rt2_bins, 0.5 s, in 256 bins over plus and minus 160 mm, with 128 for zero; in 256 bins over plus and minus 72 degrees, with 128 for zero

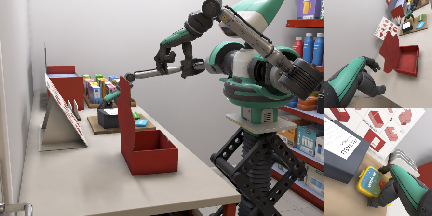R 550 -516 915, 0 0 -100, 100 3 0, 91, tips 15 -2 124, 24 106 124, 6 101 125, -10 40 66, -22 39 59. L 470 355 1246, 5 -6 -100, -70 71 -8, 50, tips 15 -14 124, 24 -79 125, 6 -80 125, -10 -40 66, -22 -39 60. Base. Camera 789 1403 1379, -25 -94 -22, -97 26 1

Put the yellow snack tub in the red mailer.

0 128 128 128 128 128 128 76 128 134 128 128 124 129 128 123 128 128 128 128 128 128 128 128 128 128 128 128 128 124 128 128 128 128 128 128 128 128 128 128 128 128 128 128 128 128 128 128
